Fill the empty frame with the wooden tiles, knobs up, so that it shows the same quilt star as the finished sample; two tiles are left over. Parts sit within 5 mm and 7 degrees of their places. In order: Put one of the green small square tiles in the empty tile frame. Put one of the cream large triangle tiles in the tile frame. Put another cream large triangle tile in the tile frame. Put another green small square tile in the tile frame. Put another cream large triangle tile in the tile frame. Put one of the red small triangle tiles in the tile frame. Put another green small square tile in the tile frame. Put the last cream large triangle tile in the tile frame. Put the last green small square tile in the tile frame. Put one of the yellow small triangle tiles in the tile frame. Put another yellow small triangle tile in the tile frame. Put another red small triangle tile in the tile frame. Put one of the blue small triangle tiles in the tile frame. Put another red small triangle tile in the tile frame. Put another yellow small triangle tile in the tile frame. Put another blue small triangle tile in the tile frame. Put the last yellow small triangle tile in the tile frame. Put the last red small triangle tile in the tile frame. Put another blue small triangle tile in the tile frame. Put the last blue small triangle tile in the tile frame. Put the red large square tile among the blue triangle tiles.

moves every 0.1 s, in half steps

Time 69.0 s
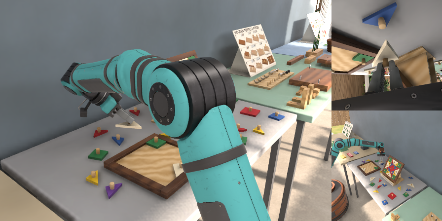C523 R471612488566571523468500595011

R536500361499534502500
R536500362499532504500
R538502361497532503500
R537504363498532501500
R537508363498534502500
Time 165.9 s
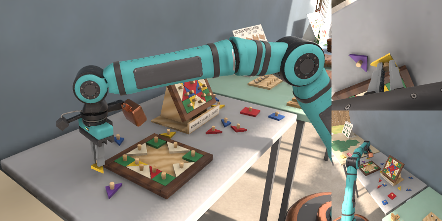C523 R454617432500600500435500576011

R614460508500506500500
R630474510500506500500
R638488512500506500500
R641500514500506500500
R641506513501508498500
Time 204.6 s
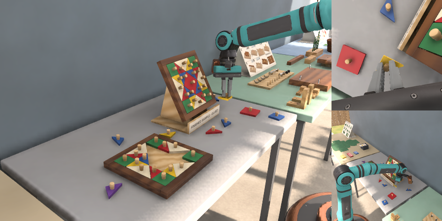C523 R567613556502598481400500491011

R544474368502480500500
R538482365502480500500
R532486363502478500500
R524488362502476500500
R517488361502474500500
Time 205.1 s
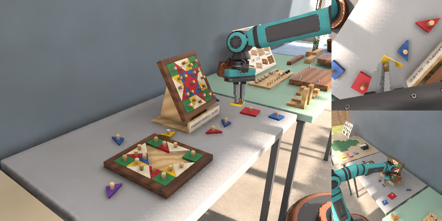C523 R574609528504599484403500476011

R506490360502470500500
R493490360502466501500
R477492363501460502500
R460494369499456502500
R446498377497454501500
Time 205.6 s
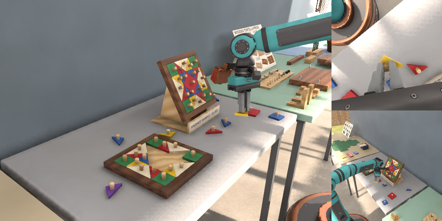C523 R570607500508599488413501451011

R436498387497452501500
R426500398497452501500
R416502407497452501500
R403504419497452500500
R391508432497452500500
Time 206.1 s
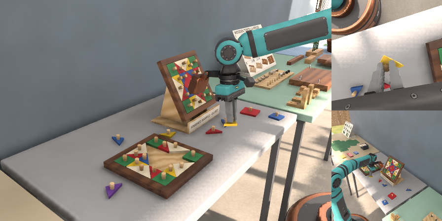C523 R554607481512599490435501424011

R382508444497452500500
R371510455497454500500
R364510464496454498500
R363512471498456497500
R362514477498456496500
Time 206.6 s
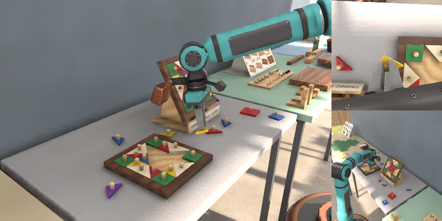C523 R527609472517598494464500407011

R362516480499458498500
R362520483499458498500
R364524484499460498500
R372526487498462499500
R386526489498466498500
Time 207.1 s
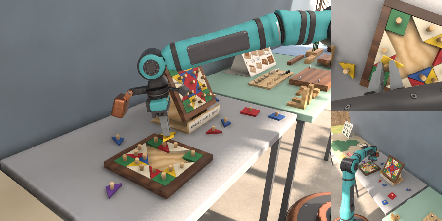C523 R499614469520598498493500400011

R412522492500474498500
R439516494500482498500
R464510497500488500500
hold
hold
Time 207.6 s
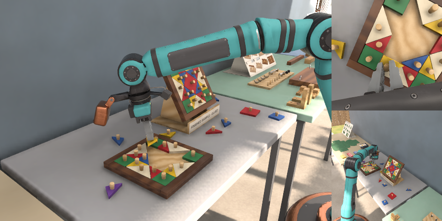C523 R488617468521598501504500400011

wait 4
R504498502
hold
hold
hold
R502510500
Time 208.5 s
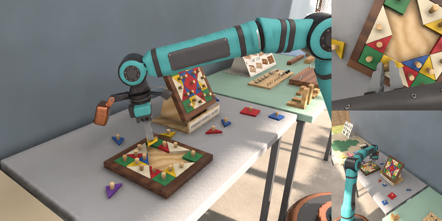C523 R488617468521598501504500400011

R502522500
R502534500
R502536500
R500530504
R498522506
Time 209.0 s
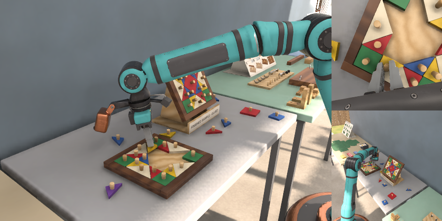C523 R488623468521598501504500400011

R498516506
R500510504
R502506502
hold
hold
R502500500500500500511
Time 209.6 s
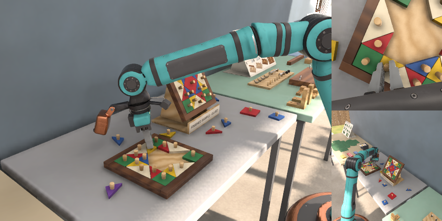C523 R487625469521598501504500400011

hold
hold
hold
R502488502
R502468502
R498452504500502502512
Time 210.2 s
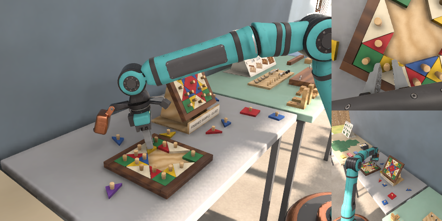C523 R487624469521598501504500400022

R492448508
R478458515500504504500
R461466527500508508500
R443476541500512512500
R426484554500514516500
